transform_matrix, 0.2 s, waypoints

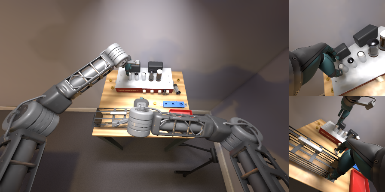R 443 29 121, 0 0 -100, 100 -1 0, 89, tips 15 -5 124, 24 98 126, 7 98 125, -10 41 66. L 711 103 136, 0 0 -100, -100 1 0, 39, tips 15 -20 124, 23 -74 125, 6 -74 125, -10 -40 66. Head 1 59. Camera 228 1 649, 51 1 -86, 2 -100 0
right matrix: 0.014 1.000 -0.003 0.443 1.000 -0.014 0.001 0.029 0.001 -0.003 -1.000 0.121; gripper: 0.089; thumb: 0.015 -0.005 0.124; index: 0.024 0.098 0.126; middle: 0.007 0.098 0.125; ring: -0.010 0.041 0.066
left matrix: -0.007 -1.000 -0.004 0.711 -1.000 0.007 0.001 0.103 -0.001 0.004 -1.000 0.136; gripper: 0.039; thumb: 0.015 -0.020 0.124; index: 0.023 -0.074 0.125; middle: 0.006 -0.074 0.125; ring: -0.010 -0.040 0.066
head: 0.016 1.031

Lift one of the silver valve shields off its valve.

right matrix: 0.014 1.000 -0.004 0.443 1.000 -0.014 0.002 0.029 0.002 -0.004 -1.000 0.121; thumb: 0.015 -0.006 0.124; index: 0.023 0.098 0.126
left matrix: -0.007 -1.000 0.004 0.712 -1.000 0.007 0.000 0.104 0.000 -0.004 -1.000 0.132; gripper: 0.040; thumb: 0.015 -0.019 0.124; index: 0.024 -0.075 0.125; ring: -0.010 -0.041 0.066
head: 0.014 1.029
